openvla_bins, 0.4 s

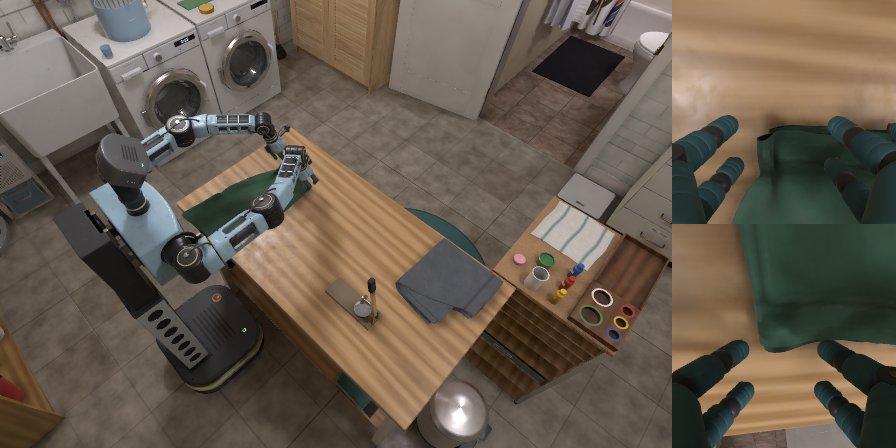R -127 -185 1679, 10 34 94, -71 -63 30, 50, tips 19 -34 131, 19 33 131, -19 33 131, -19 -32 131. L -224 -285 1723, 26 47 84, 71 50 -50, 66, tips 19 40 131, 19 -42 131, -19 -41 131, -19 41 131. Base. Camera 1334, 1 -57 -82

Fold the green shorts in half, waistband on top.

127 137 145 126 130 127 120 128 128 128 128 128 128 128 128 128 128 128 128 126 132 135 131 125 130 145 128 128 128 128 129 128 128 128 128 128 128 128 128 128 128
